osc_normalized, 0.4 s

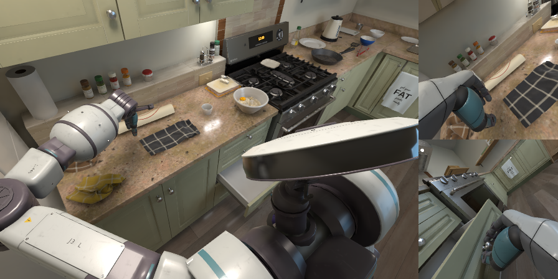R 373 -594 500, 97 5 -25, 5 -100 1, 22, tips 22 36 152, 31 77 154, 6 79 154. L 829 96 1099, 1 0 -100, -98 18 -1, 34, tips 21 -31 154, 30 -85 154, 6 -85 154. Base. Camera 32 287 1796, 55 -45 -71, -60 -80 4

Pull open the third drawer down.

[-0.062, -0.008, 0.000, 0.000, 0.000, 0.000, 0.88, 0.000, 0.000, 0.000, 0.000, 0.000, 0.000, 0.000, 0.000, 0.000, 0.000, 0.000, 0.000, 0.000, 0.000, 0.000, 0.43, 0.000, 0.000, 0.000, 0.000, 0.000, 0.000, 0.000, 0.000, 0.000, 0.000, 0.000, 0.000]
